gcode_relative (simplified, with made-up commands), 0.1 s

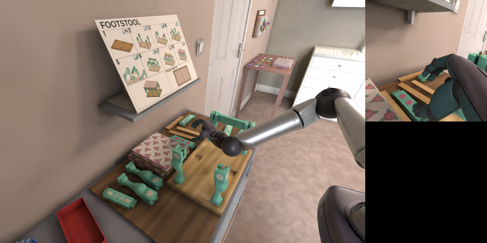R 582 -347 138, 71 -19 -68, 25 -83 50, 53, tips 15 13 124, 24 81 125, 6 81 125, -10 40 67, -22 39 59. Base. Camera 389 325 659, 30 -78 -55, -93 -36 1

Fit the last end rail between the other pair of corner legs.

G91 G1 X4.4 Y-4.1 Z-5.9 A1.6 B2.9 C-2.3 S53.1
